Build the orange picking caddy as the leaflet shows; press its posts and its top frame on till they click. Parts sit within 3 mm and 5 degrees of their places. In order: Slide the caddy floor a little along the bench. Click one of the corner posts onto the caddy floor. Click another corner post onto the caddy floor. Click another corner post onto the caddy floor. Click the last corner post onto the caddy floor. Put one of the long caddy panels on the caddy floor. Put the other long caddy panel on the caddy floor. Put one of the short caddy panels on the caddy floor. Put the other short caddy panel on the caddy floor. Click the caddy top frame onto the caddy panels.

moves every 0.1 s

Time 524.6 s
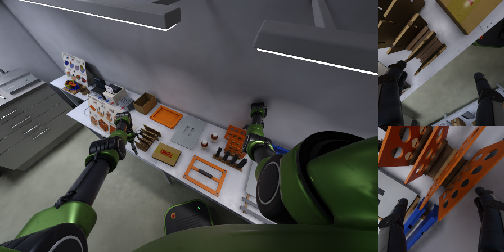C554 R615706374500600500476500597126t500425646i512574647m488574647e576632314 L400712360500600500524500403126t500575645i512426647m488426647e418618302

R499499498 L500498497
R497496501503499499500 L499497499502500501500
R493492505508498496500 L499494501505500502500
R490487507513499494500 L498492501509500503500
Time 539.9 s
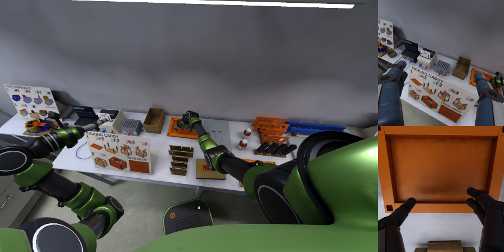C554 R488718394503598517600498496099t500442645i512557647m488557647e532643304 L388609330480553582597500524126t500575645i512426647m488426647e416652250

R501506499
R501506499
R501506499
R501507499
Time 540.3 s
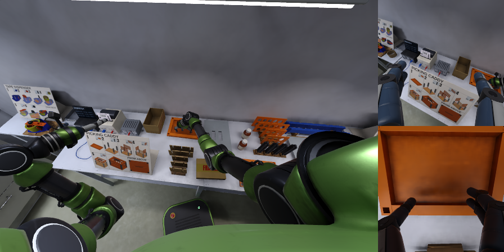C554 R488721394503598517600498496099t500442645i512557647m488557647e531642305 L388609330480553582597500524126t500575645i512426647m488426647e416652250

R500506499
R500506499
R500506499
R501506499
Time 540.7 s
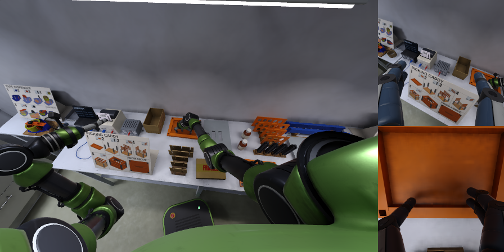C554 R487723394503598517600498496099t500442645i512557647m488557647e531641306 L388609330480553582597500524126t500575645i512426647m488426647e416652250

R501506499
R501506498
R501505496
R500503494
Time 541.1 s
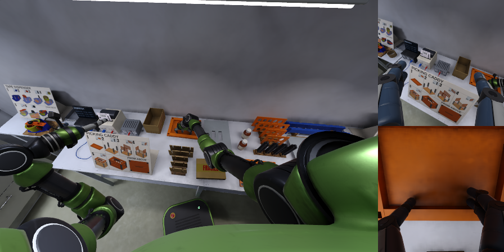C554 R488726394503598517600498496099t500442645i512557647m488557647e531641307 L388609330480553582597500524126t500575645i512426647m488426647e416652250

R500501493
R500500492
R500500491
R500500491
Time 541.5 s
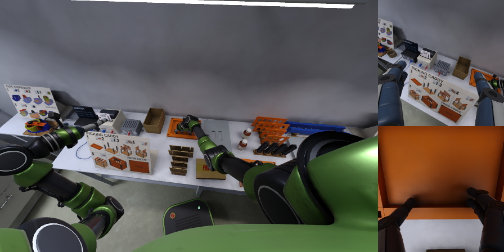C554 R487726392503598517600498496099t500442645i512557647m488558646e531642304 L388609330480553582597500524126t500575645i512426647m488426647e416652250

R500500492
R500500492
R500500492m500499500
R500500491
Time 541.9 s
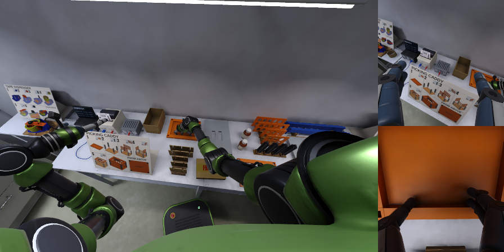C554 R487726389503598517600498496099t500441645i512557647m488558646e532644302 L388609330480553582597500524126t500575645i512426647m488426647e416652250

R500500491
R500500491
R500500492t500500501
R499500492
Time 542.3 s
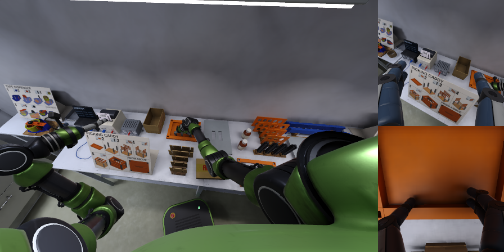C554 R487726387503598517600498496099t500441646i512557647m488557646e532646299 L388609330480553582597500524126t500575645i512426647m488426647e416652250

R499500492m500499501
R500500491
R500500491
R500501491t500499500
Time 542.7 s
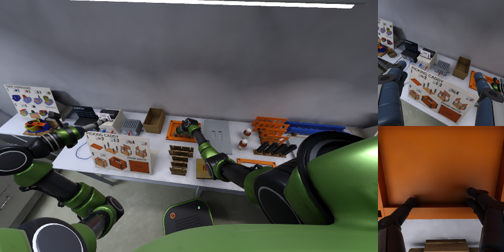C554 R486726384503598517600498496099t500441646i512557647m488557647e533647296 L388609330480553582597500524126t500575645i512426647m488426647e416652250

Rt500504500i500496500m500496500
Rt500510501i500491501m500491501
Rt500516501i500487501m500487501
R501501498t500512501i500493501m500491501
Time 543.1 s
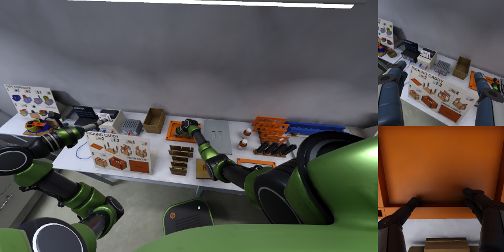C554 R486725384503598517600498496083t500450647i512548647m488552647e533648295 L388609330480553582597500524126t500575645i512426647m488426647e416652250

Rt500504500i500500501m500497500
Rt500498500i500504500
R502500499t500496500i500505500m500501500
R502498500t500492499i500507499m500505500
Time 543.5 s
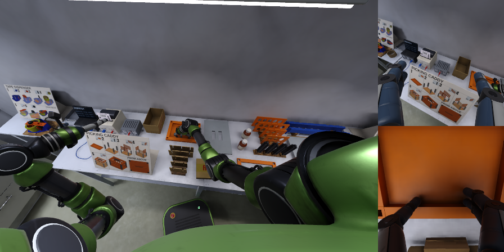C554 R486725384502598517600498496083t500450647i512551648m488551647e533648295 L388609330480553582597500524126t500575645i512426647m488426647e416652250

R501493500t500489499i500509499m500508500
R501487500t500490499m500508499
R501479500m500506499
R501473500m500502499
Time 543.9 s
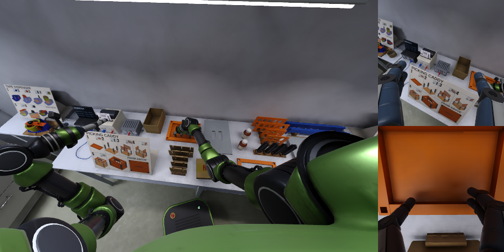C554 R486721384503598517600498496102t500440646i512559647m488559647e534648294 L388609330480553582597500524126t500575645i512426647m488426647e416652250

R504467500
R509463499
R512462498
R513464498
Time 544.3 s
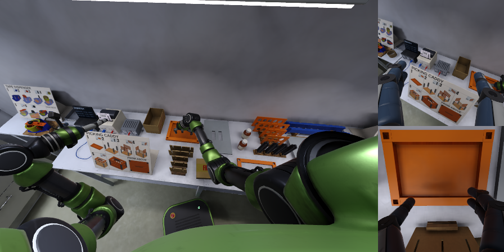C554 R489708383503598517600498496103t500439646i512559647m488559646e535650292 L388609330480553582597500524126t500575645i512426647m488426647e416652250

R511470498
R509477498
R506487498
R503494499
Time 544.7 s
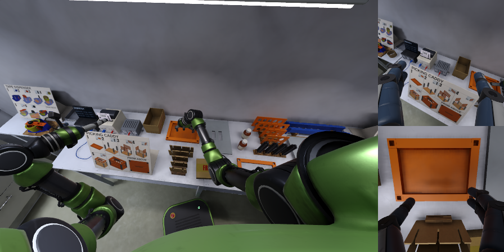C554 R491701383503598517600498496103t500439646i512559647m488559646e536650291 L388609330480553582597500524126t500575645i512426647m488426647e416652250

hold
hold
hold
R500483499t500502500i500498500m500497500
R501466499t500510500i500490500m500488500
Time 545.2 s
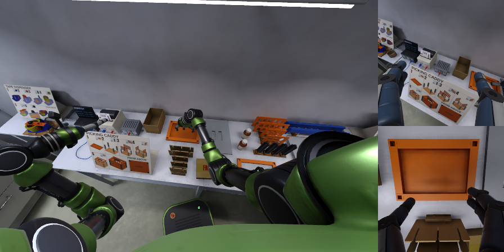C554 R491698383503598517600498496100t500440646i512558647m488558646e536650291 L388609330480553582597500524126t500575645i512426647m488426647e416652250

R502449499t500511500i500489500m500487501
R508444498501500500500t500511500i500489500m500487501
R524451494504501499500t500511500i500489500m500488500
R543464489506501499500t500511500i500488500m500489500
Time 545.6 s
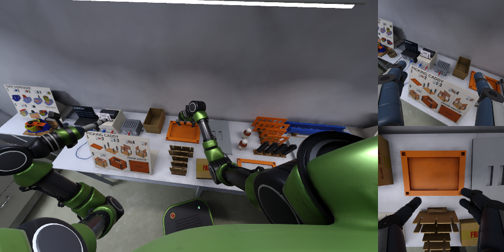C554 R496681382503598520600498496071t500454646i512544647m488542647e537650292 L388609330480553582597500524126t500575645i512426647m488426647e417652250

R558481484508501499500t500511500i500488500m500489500
R565492482510501499500t500511500i500489500m500495500
R567499481510502498500t500505500i500495500m500495500
R568500482510502498500t500505500i500496500m500496500
